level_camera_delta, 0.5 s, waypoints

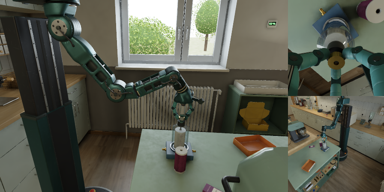R 193 422 798, -1 100 1, -96 0 -29, 26, tips 0 -21 152, 19 11 153, -19 11 153. Base. Camera 640, 0 35 94, 100 0 0

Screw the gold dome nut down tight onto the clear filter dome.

R499501500500388500505t500498500i502501500m498501500 B500500500
